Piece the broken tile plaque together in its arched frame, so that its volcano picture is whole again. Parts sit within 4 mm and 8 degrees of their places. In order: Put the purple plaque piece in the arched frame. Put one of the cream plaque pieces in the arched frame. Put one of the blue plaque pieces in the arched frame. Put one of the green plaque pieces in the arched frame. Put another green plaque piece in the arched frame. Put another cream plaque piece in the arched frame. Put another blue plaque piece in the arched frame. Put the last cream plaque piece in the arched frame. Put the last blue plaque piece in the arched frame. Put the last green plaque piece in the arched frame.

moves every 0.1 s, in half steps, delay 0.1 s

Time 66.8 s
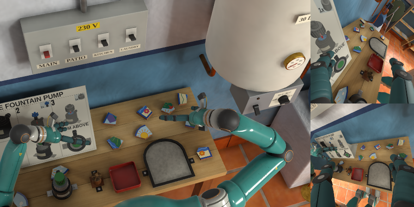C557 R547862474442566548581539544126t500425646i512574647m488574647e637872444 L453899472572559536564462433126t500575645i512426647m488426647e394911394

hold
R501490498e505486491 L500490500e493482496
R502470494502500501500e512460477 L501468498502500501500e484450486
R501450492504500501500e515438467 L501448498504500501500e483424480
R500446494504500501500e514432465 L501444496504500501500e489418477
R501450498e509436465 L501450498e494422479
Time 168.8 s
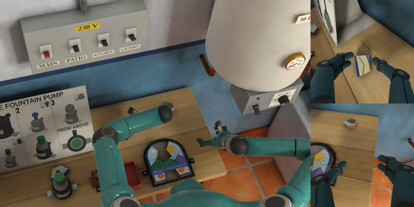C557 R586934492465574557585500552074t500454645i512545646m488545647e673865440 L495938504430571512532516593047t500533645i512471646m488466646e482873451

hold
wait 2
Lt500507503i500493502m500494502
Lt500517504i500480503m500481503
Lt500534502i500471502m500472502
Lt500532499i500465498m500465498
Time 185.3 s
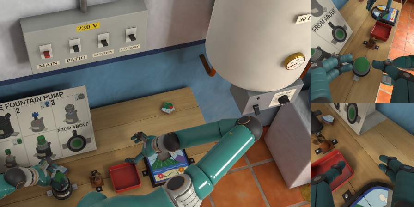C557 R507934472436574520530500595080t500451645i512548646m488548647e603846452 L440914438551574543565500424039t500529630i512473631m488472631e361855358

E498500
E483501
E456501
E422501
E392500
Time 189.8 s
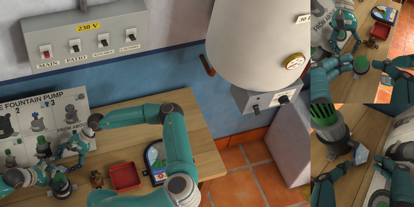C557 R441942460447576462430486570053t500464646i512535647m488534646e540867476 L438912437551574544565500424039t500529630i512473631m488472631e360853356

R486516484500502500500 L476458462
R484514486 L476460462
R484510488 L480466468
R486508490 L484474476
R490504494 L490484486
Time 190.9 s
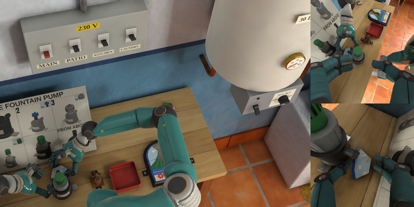C557 R436947455446575463431485571053t500464646i512535647m488534646e534869475 L431899425551574544565500424039t500529630i512473631m488472631e360842338

Rt500513499i500487499m500488500
Rt500502499i500499499m500499499
Rt500505498i500499499m500495498
Rt500510496i500496498m500491497
Rt500514496i500492498m500488497
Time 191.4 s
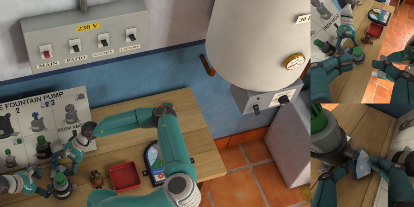C557 R435947455446575463431485571038t500472646i512525646m488529647e534869474 L431899425551574544565500424039t500529630i512473631m488472631e360842338

hold
Rt500512497i500494499m500485496
Rm500483496
Rt500511497m500482496
Rt500512497i500498500
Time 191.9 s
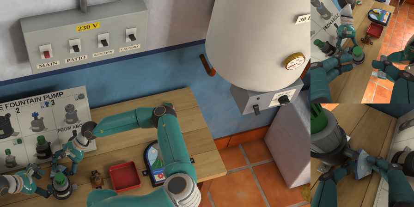C557 R435947455446575463431485571030t500476645i512516644m488530647e534869474 L431899425551574544565500424039t500529630i512473631m488472631e360842338

hold
R500498500
hold
R500496500
R502494500
R508492504
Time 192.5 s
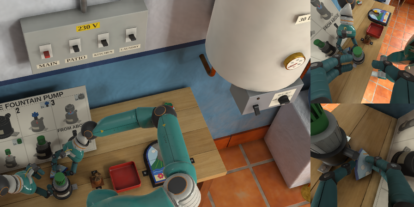C557 R436946455446575463431485571029t500476645i512514644m488530647e534869475 L431899425551574544565500424039t500529630i512473631m488472631e360842338

R514490506
R520490508
R528492510
R534494512
R536492514
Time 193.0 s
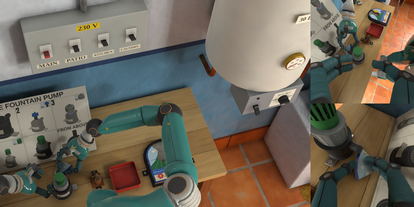C557 R441944457446575463432485571029t500476645i512514644m488530647e539867475 L431899425551574544565500424039t500529630i512473631m488472631e360842338

R536488514e534486504
R534486512e532484504
R522482508500504500500e526482502
R516478506500510500500e522474502
R524478510500524500500e528456502
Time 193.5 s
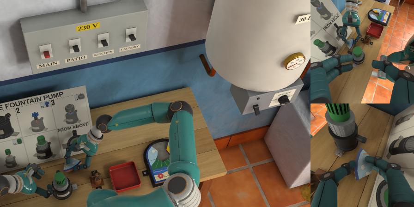C557 R449940460445575465433485573029t500476645i512514644m488530647e548864476 L431899425551574544565500424039t500529630i512473631m488472631e360842338

R534484510500538500500e534440502
R532488510500534500500t500511497m500481495
R524492508500526500500
R520494508502524500500
R520496508502524500500e498454496
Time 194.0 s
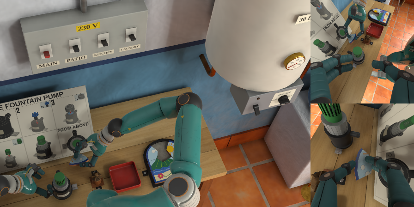C557 R456936463437575481456485588029t500476645i512514644m488530647e554850477 L431899425551574544565500424039t500529630i512473631m488472631e360842338

R520496504500522500500e520494496
R522498502498524500500
R534498508498536500500
R544494514500550502500
R552492515502560502500
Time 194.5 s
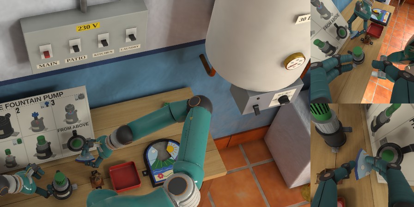C557 R464935464435576498481486597029t500476645i512514644m488530647e563852475 L431899425551574544565500424039t500529630i512473631m488472631e360842338

R556494515502564502500
R556496515502564502500
R556496515500566502500
R556496515500566502500
R554498513502564502500
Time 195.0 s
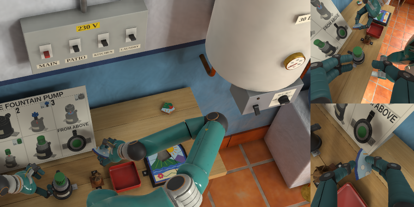C557 R480934469445575536540486590029t500476645i512514644m488530647e580868468 L431899425551574544565500424039t500529630i512473631m488472631e360842338

R554500513502564502500e490536496
R554500513500566500500e480532500
R552500513500566500500e472524506
R552502513500564500500e470524506
R554504515500564500500e472528504
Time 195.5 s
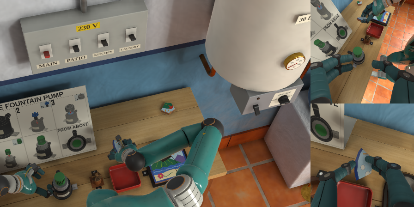C557 R495933474476575562585486550029t500476645i512514644m488530647e578876467 L431899425551574544565500424039t500529630i512473631m488472631e360842338

R554502515500564500500e470512508
R554500517500566498500e464488516
R552500517500564498500e462470520
R552504519500564500500e468464520
R552504519500564500500e474462518
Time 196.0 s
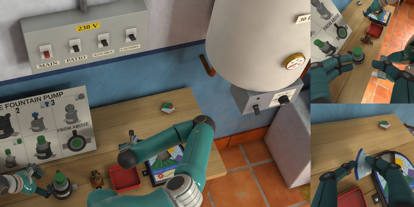C557 R512934480516575564599486492029t500476645i512514644m488530647e570876470 L431899425551574544565500424039t500529630i512473631m488472631e360842338

R552502520500564500500e482460514
R554502521500566500500e486456512
R554508521500564500500e492456510
R554510521500564502500e494456508
R548512520500558502500e496460506
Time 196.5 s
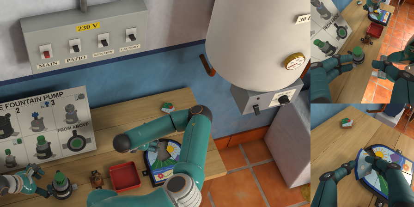C557 R528936485550575542575486436029t500476645i512514644m488530647e566865474 L431899425551574544565500424039t500529630i512473631m488472631e360842338

R540516518500548502500e496470504
R530520512500534500500e496486502
R516522506500518500500e496502500
R506516502
hold
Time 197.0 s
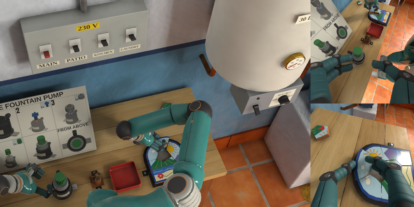C557 R536941488561576523549486414029t500476645i512514644m488530647e565859475 L431899425551574544565500424039t500529630i512473631m488472631e360842338

R500500500500500500500
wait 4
R498500500498500500500
R498500500496502502500
R496500502494504502500t500510497m500480494
R498504502
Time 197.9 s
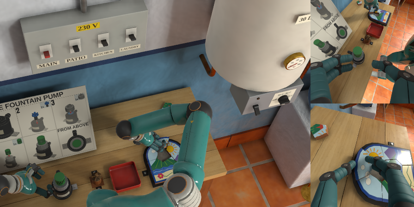C557 R536942488561576521549485414029t500476645i512514644m488530647e565860474 L431899425551574544565500424039t500529630i512473631m488472631e360842338

R498510500
R500512500
R500510500
R500508498
R500508496
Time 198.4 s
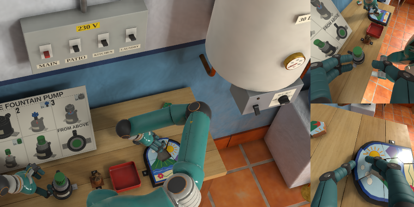C557 R536944488561577519548483414029t500476645i512514644m488530647e564861475 L431899425551574544565500424039t500529630i512473631m488472631e360842338

R500506496
R500504498
R500504500
R500506500
hold
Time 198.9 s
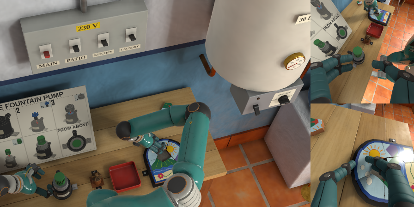C557 R536946487561577519548483414029t500476645i512514644m488530647e564862474 L431899425551574544565500424039t500529630i512473631m488472631e360842338

R502502500
hold
R500502500
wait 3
R502500498
hold
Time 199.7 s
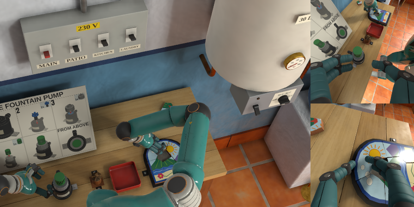C557 R536946487561577519548484414029t500476645i512514644m488530647e564862474 L431899425551574544565500424039t500529630i512473631m488472631e360842338

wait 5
R500502500t500507499m500487497
R500504500t500502500m500497500
Rt500499500i500501500m500501500
R500502500t500497500i500503500m500502500
R500494500t500495500i500504500m500502499
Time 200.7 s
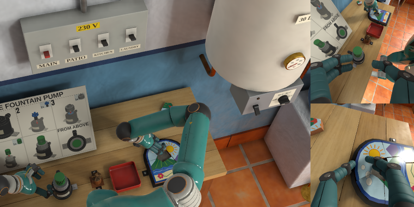C557 R536946487561577520548484414030t500476645i512515644m488532648e564862474 L431899425551574544565500424039t500529630i512473631m488472631e360842338

R500486500t500493500i500508500m500504499
R500472500t500491500i500515502m500506500
R500464500i500515502m500503500
R500468500m500499500
R502480500i500506501
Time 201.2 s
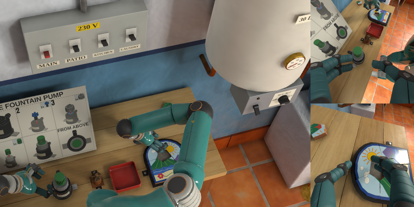C557 R536940487561577519548484414050t500466645i512530646m488537647e565859474 L431899425551574544565500424039t500529630i512473631m488472631e360842338

R500490500
Ri500502500
hold
Ri500501500
hold
Rt500494502i500506502m500506501
Rt500483504i500519503m500517503
Rt500472503i500527502m500531502
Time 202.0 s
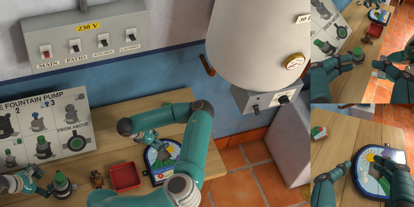C557 R536938487561577519548484414054t500464646i512535647m488535647e566858474 L431899425551574544565500424039t500529630i512473631m488472631e360842338

Rt500469499i500533498m500532499
Rt500478497m500521497
Rt500487497i500514497m500512497
Rt500491498
hold
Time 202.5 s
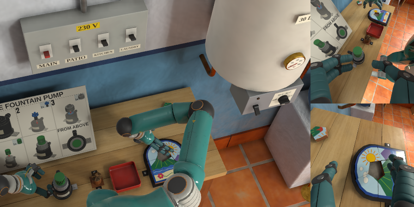C557 R536938487561577519548484414125t500429647i512572647m488570647e566858474 L431899425551574544565500424039t500529630i512473631m488472631e360842338

Rt500498499i500501500
Rt500505500i500495500m500496500
R502496506498498502500t500513500i500487500m500488500
R504492516498496506500t500512500
R508494534496494514500t500510499i500489499m500490499
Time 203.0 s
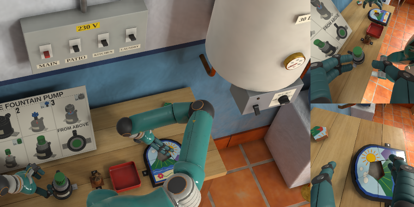C557 R536938488561577519549483414122t500429646i512568647m488568647e566857474 L431899425551574544565500424039t500529630i512473631m488472631e360842338

R515498554490490524500t500507500i500489500m500490500
R521500572486486530500t500506500i500488500m500489500
R523500586484482534500t500506500i500487500m500488500
R523500590482480536500t500507499i500488496m500489499
R523500590482482536500t500507499i500488491m500489494
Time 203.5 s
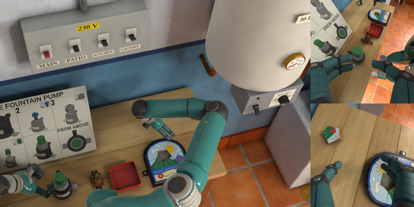C557 R540937504540590516561488421091t500443646i512550646m488551647e579852470 L431899425551574544565500424039t500529630i512473631m488472631e360842338

R523502592482482536500t500508500i500488487m500488489
R523508590480480536500t500509499i500495493m500492491
R519520578482482530500t500510495i500496493m500496493
R515528562484486522500t500510491i500499497m500497494
R508528536490492514500t500509489
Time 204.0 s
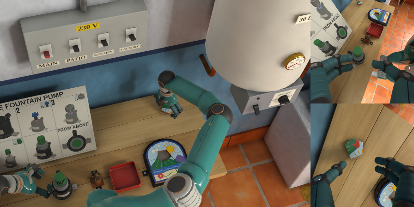C557 R545940528507600503575497434063t500455644i512535635m488536636e580855469 L431899425551574544565500424039t500529630i512473631m488472631e360842338

R502526514498496506500t500504493
Rt500503495
R502504500t500502499i500499500m500499500
Rt500503502i500497499m500497500
Rt500501499i500499500m500500501
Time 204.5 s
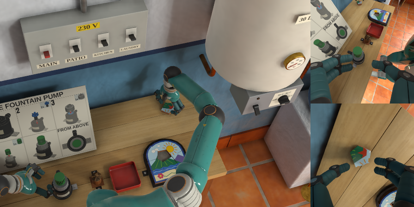C557 R546945533501600499578499437051t500465633i512533632m488533632e576861471 L431899425551574544565500424039t500529630i512473631m488472631e360842338

Rt500500498i500501500m500501500
hold
Rm500501500
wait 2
R500502504
R502506510
R502508508500498500500
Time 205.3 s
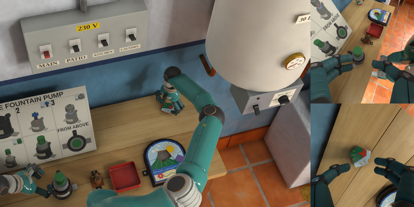C557 R546945533501600499578499437051t500465631i512533632m488533632e576861471 L431899425551574544565500424039t500529630i512473631m488472631e360842338

R500512502
R500518502
R502522502
R500520502
R500512502
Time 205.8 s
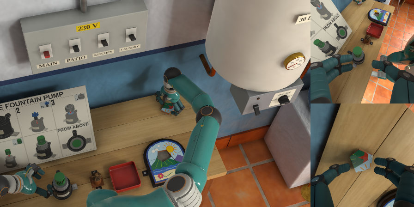C557 R547949535501600499578499438051t500465631i512533632m488533632e573864471 L431899425551574544565500424039t500529630i512473631m488472631e360842338

hold
R500502500
hold
hold
Rt500504498i500496498m500496498
Rt500512498i500488498m500488498
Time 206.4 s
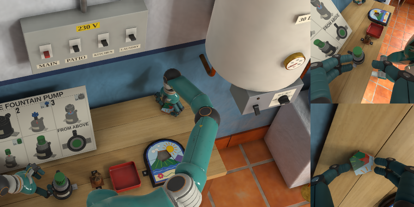C557 R546951535501600499578499438051t500466631i512533632m488533632e572865472 L431899425551574544565500424039t500529630i512473631m488472631e360842338

Ri500488499
Ri500499500m500488500
Rt500505497i500497498m500500499
Rt500510495i500494497m500497497
Rt500513493i500490495m500494495
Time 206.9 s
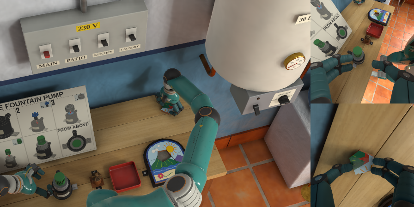C557 R546951535501600499578499438040t500471631i512530631m488526632e573865471 L431899425551574544565500424039t500529630i512473631m488472631e360842338

Rt500513494i500488496m500492496
hold
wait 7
R500498500
R500496500
R500488500
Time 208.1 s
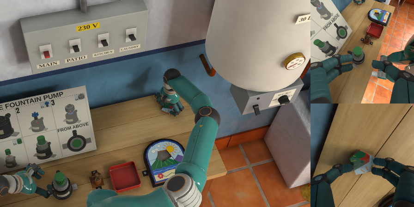C557 R547951535501600499578498438040t500472630i512531631m488527631e573865472 L431899425551574544565500424039t500529630i512473631m488472631e360842338

R500478498500498500500
R500474488500486500500
R498476478500472500500
R498480466500456500500
R496486456500442500500e538470486
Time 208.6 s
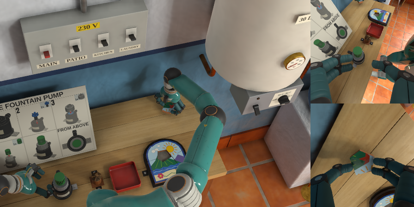C557 R546945531502600500587498451040t500472630i512531631m488527631e577861470 L431899425551574544565500424039t500529630i512473631m488472631e360842338

R496492450498438500500
R496494450498436500500
R498494450500434500500
R498496448500434500500
R496498450498436500500
